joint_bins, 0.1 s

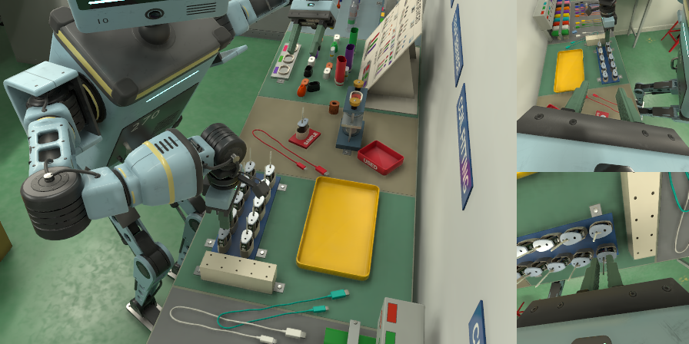R joints 132 37 -95 113 98 -88 50, 461 -141 889, -2 0 -100, 42 -91 -1, 14. L joints 153 91 -87 129 -43 69 137, 364 263 1093, 23 -76 -61, -97 -14 -20, 50. Torso joints 329. Base. Camera 990 -685 1720, -46 57 -67, 78 63 0

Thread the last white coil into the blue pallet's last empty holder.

131 128 131 127 132 124 128 33 128 128 128 128 128 128 128 116 128 128 128 128
